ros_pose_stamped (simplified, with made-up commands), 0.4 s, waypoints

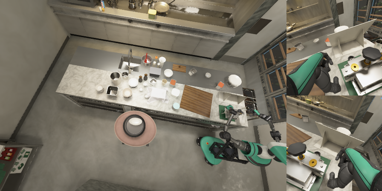R 530 26 261, 0 37 -93, 100 2 0, 27, tips 17 18 107, 16 76 108, 6 44 74, -10 40 66, -22 39 59. L 527 311 259, 1 -37 -93, -100 -2 0, 26, tips 16 -18 106, 16 -76 107, 6 -43 74, -10 -40 66, -21 -39 59. Base. Camera -174 1575 1925, 37 2 -93, 18 -98 5
right_pose: {position: {x: 0.5304, y: 0.0256, z: 0.2606}, orientation: {x: -0.689, y: -0.701, z: -0.131, w: 0.132}}
right_gripper: {position: 0.0270}
right_thumb: {thumb_x: 0.0166, thumb_y: 0.0179, thumb_z: 0.1069}
right_index: {index_x: 0.0163, index_y: 0.0760, index_z: 0.1080}
right_middle: {middle_x: 0.0062, middle_y: 0.0437, middle_z: 0.0739}
right_ring: {ring_x: -0.0098, ring_y: 0.0402, ring_z: 0.0658}
right_little: {little_x: -0.0217, little_y: 0.0389, little_z: 0.0594}
left_pose: {position: {x: 0.5266, y: 0.3111, z: 0.2588}, orientation: {x: 0.703, y: -0.687, z: 0.132, w: 0.131}}
left_gripper: {position: 0.0264}
left_thumb: {thumb_x: 0.0156, thumb_y: -0.0182, thumb_z: 0.1064}
left_index: {index_x: 0.0165, index_y: -0.0756, index_z: 0.1074}
left_middle: {middle_x: 0.0064, middle_y: -0.0434, middle_z: 0.0742}
left_ring: {ring_x: -0.0097, ring_y: -0.0403, ring_z: 0.0657}
left_little: {little_x: -0.0214, little_y: -0.0388, little_z: 0.0591}
base: {forward: 0.0000, left: 0.0000, turn_left: 0.000}

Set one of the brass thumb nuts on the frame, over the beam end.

right_pose: {position: {x: 0.5315, y: 0.0253, z: 0.3172}, orientation: {x: -0.689, y: -0.701, z: -0.130, w: 0.133}}
right_gripper: {position: 0.0275}
right_thumb: {thumb_x: 0.0166, thumb_y: 0.0180, thumb_z: 0.1069}
right_index: {index_x: 0.0170, index_y: 0.0761, index_z: 0.1079}
right_middle: {middle_x: 0.0062, middle_y: 0.0439, middle_z: 0.0734}
right_ring: {ring_x: -0.0099, ring_y: 0.0402, ring_z: 0.0656}
right_little: {little_x: -0.0216, little_y: 0.0389, little_z: 0.0594}
left_pose: {position: {x: 0.5272, y: 0.3105, z: 0.2600}, orientation: {x: 0.703, y: -0.687, z: 0.132, w: 0.131}}
left_gripper: {position: 0.0269}
left_thumb: {thumb_x: 0.0157, thumb_y: -0.0182, thumb_z: 0.1063}
left_index: {index_x: 0.0162, index_y: -0.0762, index_z: 0.1076}
left_middle: {middle_x: 0.0064, middle_y: -0.0434, middle_z: 0.0743}
left_ring: {ring_x: -0.0097, ring_y: -0.0402, ring_z: 0.0652}
left_little: {little_x: -0.0208, little_y: -0.0390, little_z: 0.0584}
